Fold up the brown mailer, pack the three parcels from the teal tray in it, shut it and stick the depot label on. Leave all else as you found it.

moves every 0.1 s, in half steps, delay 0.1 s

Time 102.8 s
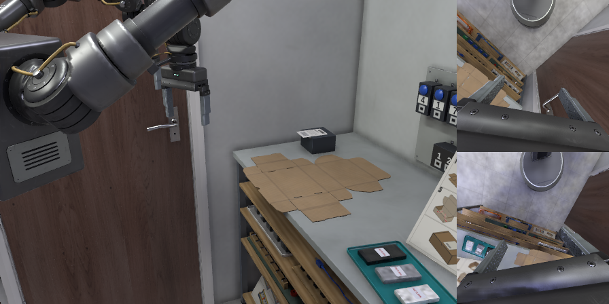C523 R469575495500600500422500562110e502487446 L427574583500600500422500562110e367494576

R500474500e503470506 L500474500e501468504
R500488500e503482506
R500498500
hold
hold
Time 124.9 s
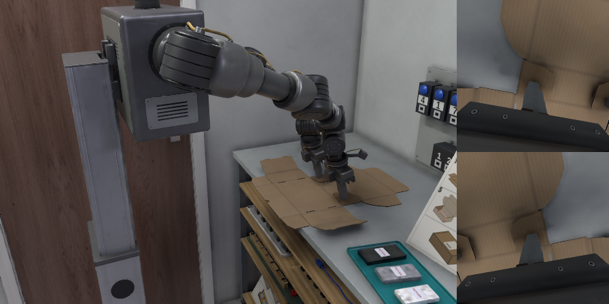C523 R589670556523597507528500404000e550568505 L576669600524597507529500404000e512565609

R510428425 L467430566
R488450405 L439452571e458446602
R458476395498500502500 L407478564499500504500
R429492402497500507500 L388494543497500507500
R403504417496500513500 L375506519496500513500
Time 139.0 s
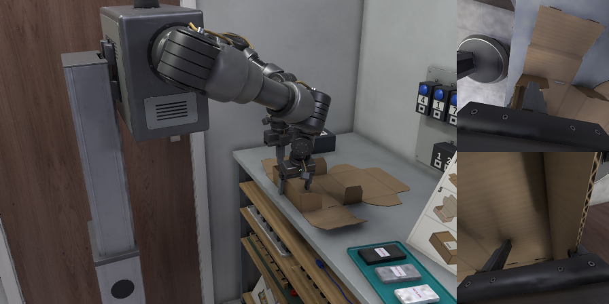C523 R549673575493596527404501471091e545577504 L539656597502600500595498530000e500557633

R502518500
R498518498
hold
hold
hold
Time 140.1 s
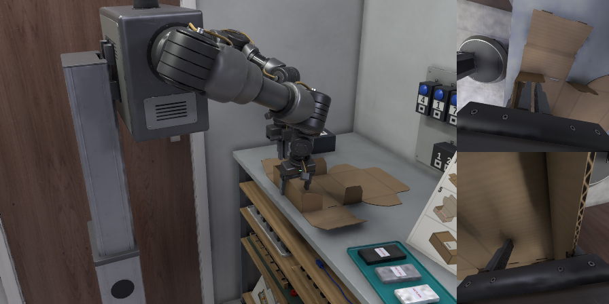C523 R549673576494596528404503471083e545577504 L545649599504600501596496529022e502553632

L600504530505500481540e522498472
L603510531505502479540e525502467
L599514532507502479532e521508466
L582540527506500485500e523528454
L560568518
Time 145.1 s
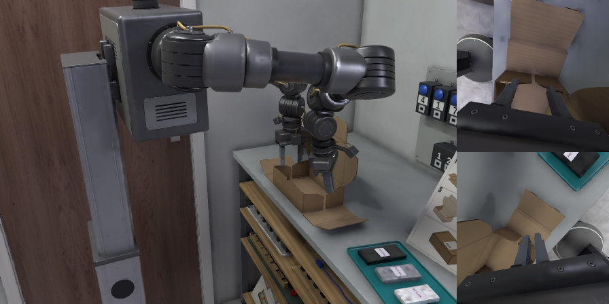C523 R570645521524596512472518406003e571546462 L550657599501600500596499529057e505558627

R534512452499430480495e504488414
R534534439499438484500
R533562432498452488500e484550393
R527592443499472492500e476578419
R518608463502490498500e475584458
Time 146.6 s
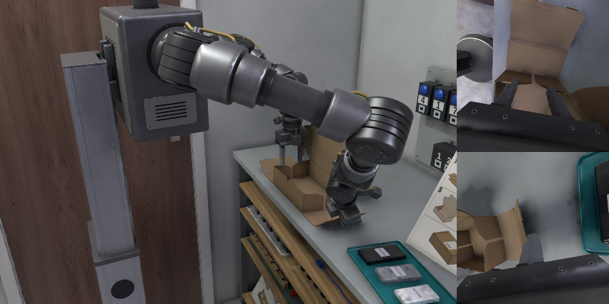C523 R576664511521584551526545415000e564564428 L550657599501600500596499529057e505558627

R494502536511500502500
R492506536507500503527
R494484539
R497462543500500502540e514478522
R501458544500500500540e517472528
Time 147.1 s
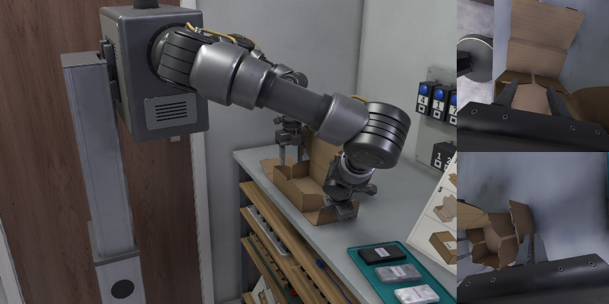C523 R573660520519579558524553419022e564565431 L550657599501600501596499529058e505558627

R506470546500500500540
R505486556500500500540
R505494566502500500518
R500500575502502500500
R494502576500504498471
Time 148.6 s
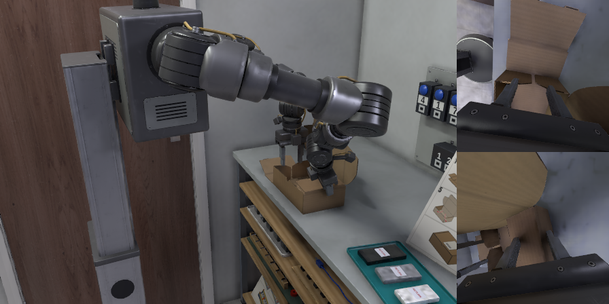C523 R571658549528586542527535410053e565564473 L550657599501600501596499529057e504558627

R509564492435502474494
R510550488451502484494
R508530487470500491494
R506516489487500496494
R506510489498500500500
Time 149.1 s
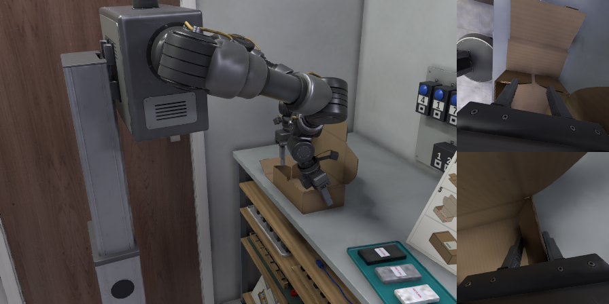C523 R572669548543590505529491405037e554569496 L550657599501600500596499529057e505558627

R505504491505500503494
R506502489505500503500
R508502488504500501494
R510502486506500499500
R508500488506500499494
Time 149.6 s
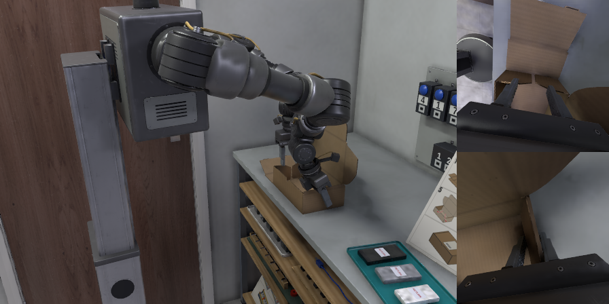C523 R571669547541591510529497404028e557569491 L550657599501600500596499529057e504558627

R508500488504500501500
R509502490500500502494
hold
R507502495498502498494
hold
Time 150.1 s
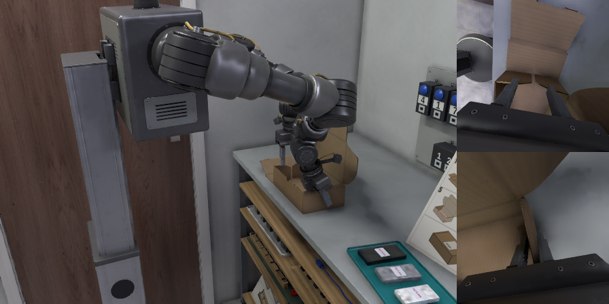C523 R572669546540591513529500404016e558568489 L550657599501600500596499529058e505558627

R506502497500500500494 L498522502
hold
hold
R502502502500500500496 L504502501500500500500
R502502502500500500496
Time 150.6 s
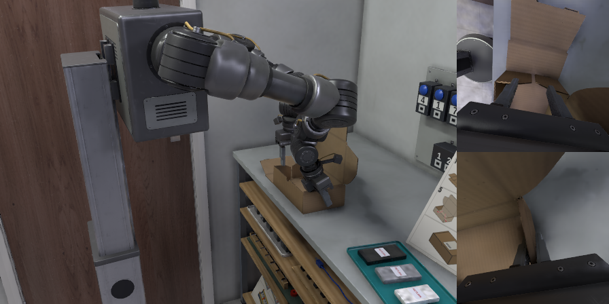C523 R572669545540591513529501404011e559568488 L550657599501600500596499529058e505558627

L502504502
hold
R500500500500500500497
hold
R500500502500502500497
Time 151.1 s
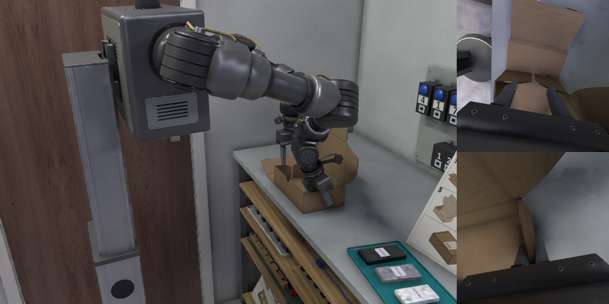C523 R572669545540591513530500405009e559568488 L551656599501600500596499529058e505557627

hold
hold
hold
hold
hold
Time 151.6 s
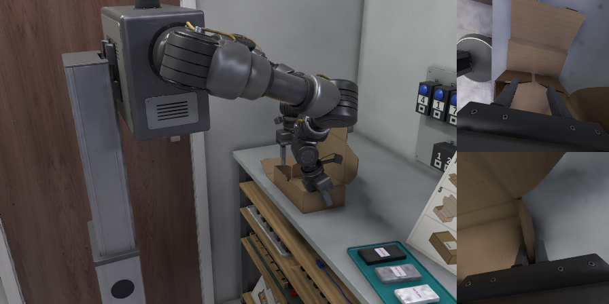C523 R572669545540591512530500404008e559568488 L551656599501600500596499529058e505557627

R500510502
R500518502500502500500 L500506498
R502526500 L500510500
R502534500498502498500
R502544500 L498512502
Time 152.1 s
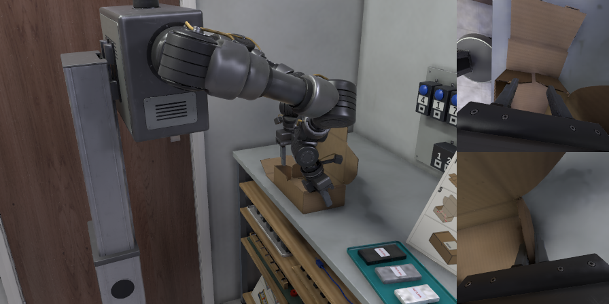C523 R573670546541591513530500404009e558569489 L551656599502600500596498529058e505558626

R502550500496504501500 L500514502
R502550500496504501508
hold
L500514502
hold
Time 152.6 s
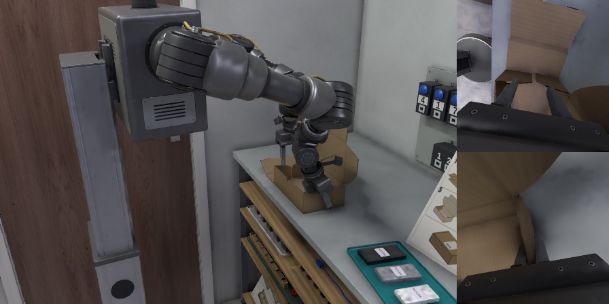C523 R572672545536593511529500404010e557570490 L550657599501600500596499529058e505558626

hold
hold
hold
hold
R511510502502502488505 L505478505502516498495
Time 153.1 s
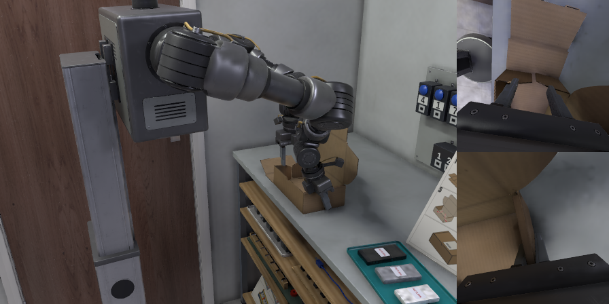C523 R572672545536593511529500404009e557570490 L550657599502600500596499529058e505558626

R512492498504504487500 L510446511505536493500
R519488481 L519446515508556487500
R521494458503506493500 L516468513510570484496
R523500443502506498500 L518486509511576484500
R523502441500506498500 L522492509511576484496e492476515
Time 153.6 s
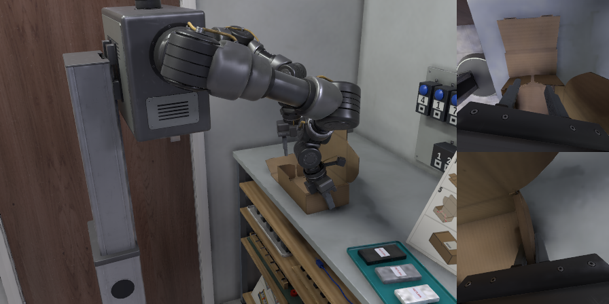C523 R575670541540591511526500403009e561569483 L554647602512599503598489485049e503549632

R523502445500506498500 L522498512511578482500e491476518
R524502449500506500500 L521500515511576482496e482482525
R522502452500506500500 L517504517511576482500e480490526
R522500450500506498500 L517506517511578482496
R522500448500506498500 L517512519511576482500
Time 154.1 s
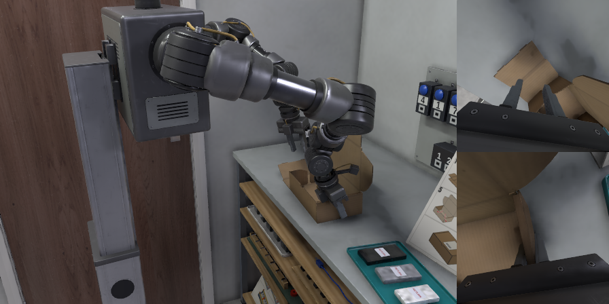C523 R581670527541591509521500402009e565567471 L559647606529596499562481424037e499544638

R522502450500506498500e509490466 L514522526510572484496
R515508467 L506548546508554488500e473536521
R504514489 L498568559505532493496e463562520
R502516498 L493556546e472554513
R500514500 L497522519500504498496
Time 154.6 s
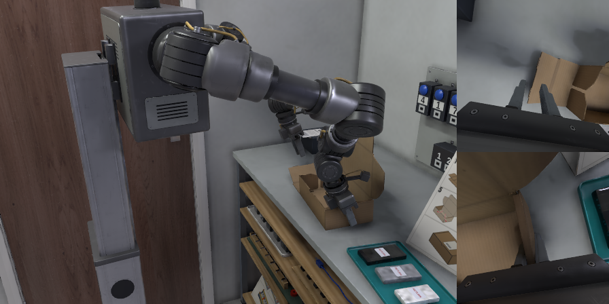C523 R585671518540591507517500401009e566566466 L561658616536593490518483403029e492554642

hold
L501498496500500500496
hold
L502500502500498500496
hold
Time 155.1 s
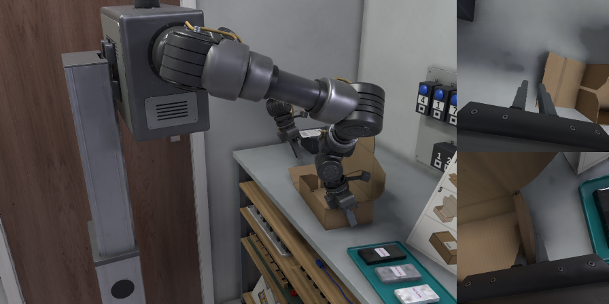C523 R585671518539592507517500401009e566566466 L561659617536593490517482403017e492554643

L502502500500500500496
hold
L500500498500500500496
L500500500
L502500502500500500497
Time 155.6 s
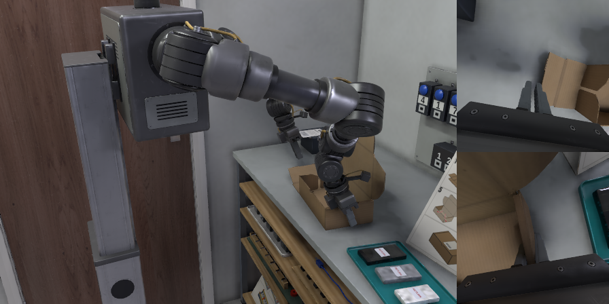C523 R585671518539592507517500402009e566566466 L561659617537592490517482403008e491554643

hold
R500514498499500496500 L504508499
R500516498500500500500 L510522500
R500518498499500504500 L514534502
R500518498499500504500 L515540504
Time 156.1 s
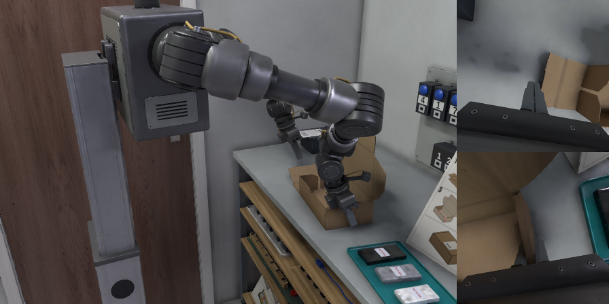C523 R585671518537593507517500401009e566566466 L562662617537592490517482403000e493557640

R500516500498500502500 L513532504
L506516501
hold
hold
hold
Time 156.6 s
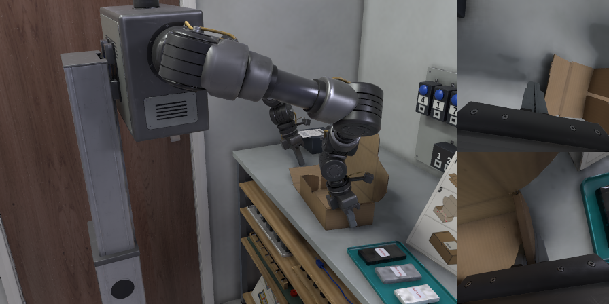C523 R585672518534594506517500401009e566566467 L564667618537592490517482403000e494560638

hold
hold
L504502499
hold
hold
hold
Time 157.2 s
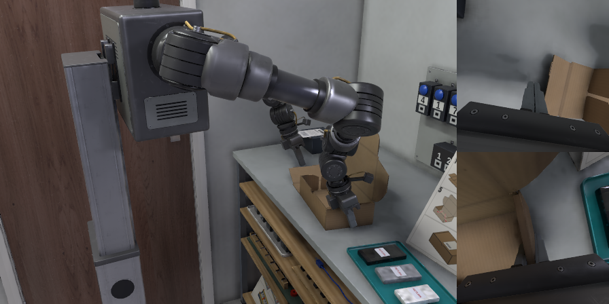C523 R585672518534594506517500401009e566566467 L564667618537592490517482403000e494561638

L503518493494500499500
L506532487488500498500
L507526479481502497500
L508506472475500496500
L506486473475500496500
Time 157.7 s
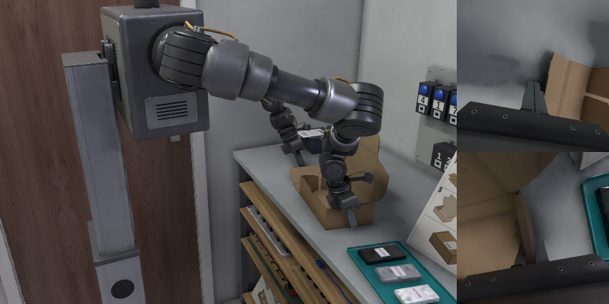C523 R585672518534594506517500401009e566566467 L565671613539590478517470406000e493566637

L506472473475500496500
L506468473477500496500
L507474468479500497500
L507482466483500497500
L509490466486500498500
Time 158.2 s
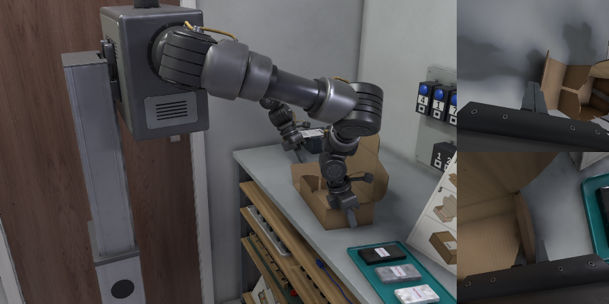C523 R585672518534594506517500401009e566566467 L566664607541583462515453413000e490566640

L509500468490500500500
L510502466494500499527
L512482463
L515460457498502498540
L518460463500500498539
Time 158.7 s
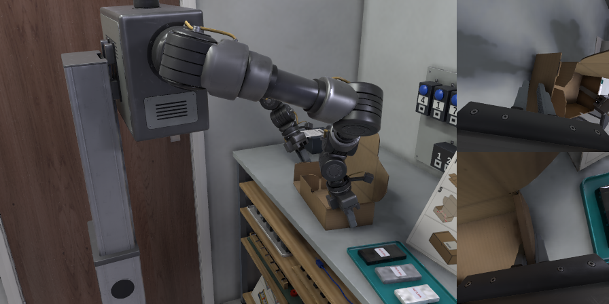C523 R585672518534594505516500401009e566566467 L568660597542580457515447416032e490565639

L522470462500500500540
L527484453498500500536
L533492444498500498515e531498468
L530500434500498498500
L529500428502496498470
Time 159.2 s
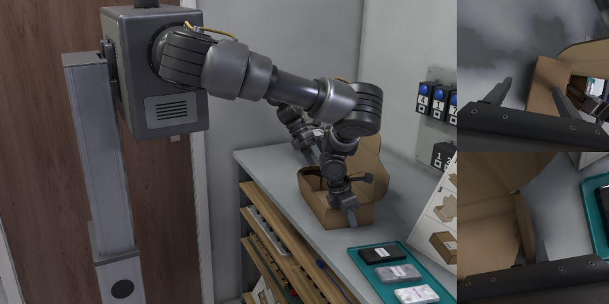C523 R585672518534594505516500401009e566566467 L574655584543579456514446417082e496564634

L522504427508496499500
L521502434514498498500
L513502457
hold
hold
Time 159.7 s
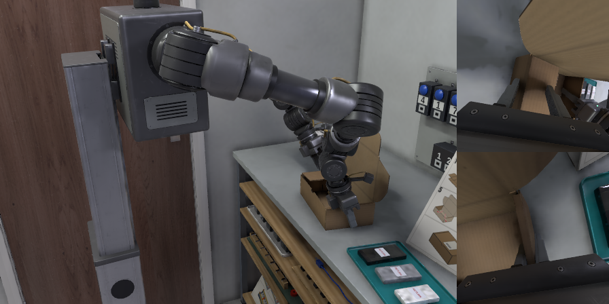C523 R585672518534594505516500401009e566566467 L578655571545581462515451414053e502565626

L504530499535498502500
L506556499567496503494
L506566501576498506500
L502564514568498509500
L501548518550500508494
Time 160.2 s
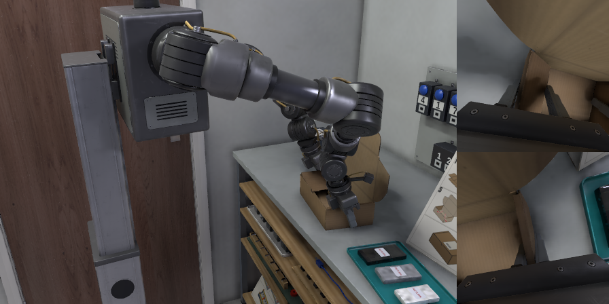C523 R585672518534594506516500401009e566566467 L578667572542591504517496402047e513566604

R500512500500498498500 L499530516531500505494
L500514514512500502494
L500510512500500500494
L500508514496500499500
L499506516493500497494
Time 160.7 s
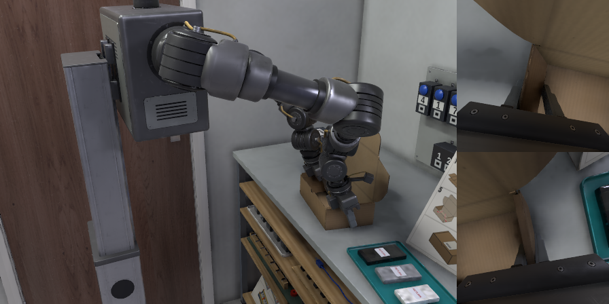C523 R585672518534594506516500401009e566566467 L578670573540591514517507402038e515568596

L499504518493500497500
L499504520495500497500
L501504520495502497494
L501502520495502495500
L503502518497502494494
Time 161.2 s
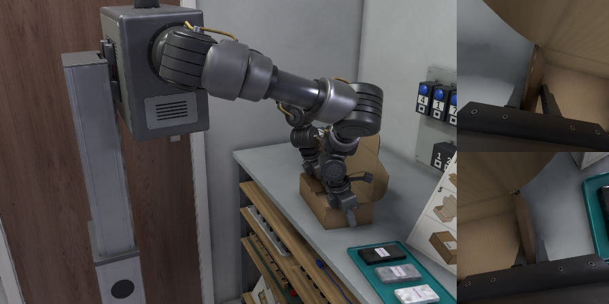C523 R585672519534594506517500401009e566566467 L577670573540592507518500402031e513567602

L503504518
L505504515501502496494
hold
L504504512501502496494
hold
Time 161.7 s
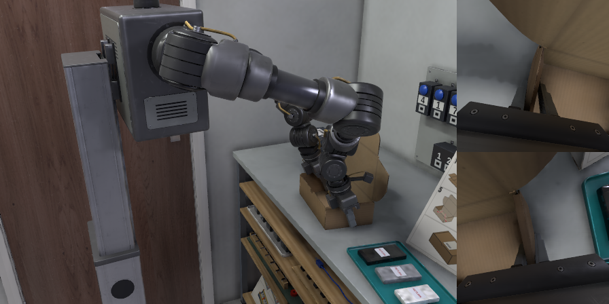C523 R585672519534594506517500401009e566566467 L577670575540591507518500402020e513567603

L503504508501500496494
hold
L503504506502502498494
L505504503
L504504501502500498496
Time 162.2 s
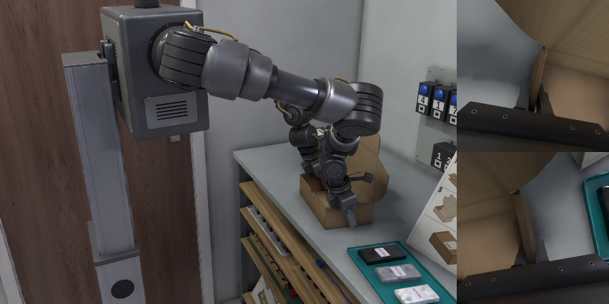C523 R585672519534594506517500401009e566566467 L577670575541591507517500401013e513567603

hold
R501512496 L502504502500500498496
L504508501500500498508
L504516499502500498508
L504524499
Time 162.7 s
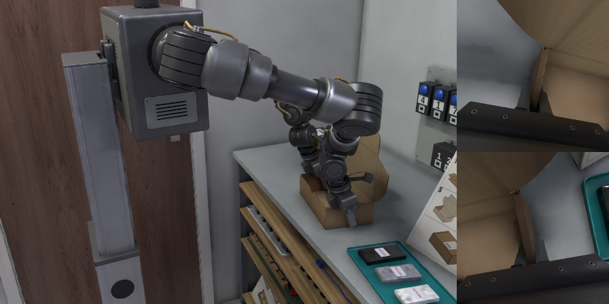C523 R585672519534594506516500401009e566566467 L577670576541591507517500401011e513568603

L502532498502500500500
L502540498
L504546497504500497500
L506544497
L508540497
